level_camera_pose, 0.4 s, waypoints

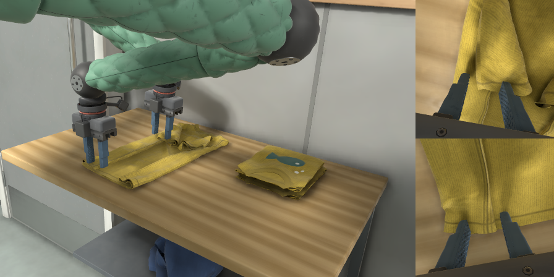R -263 437 907, 3 100 -2, 83 -4 -56, 40. L -119 428 1103, -6 100 4, 83 8 -56, 40. Base. Camera 1283, 2 37 93, 100 -5 0
R434609477503600498583496444040 L470607526494600504583508444040 B500500500

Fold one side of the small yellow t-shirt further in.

R434611477 L470609526493600505583509444040
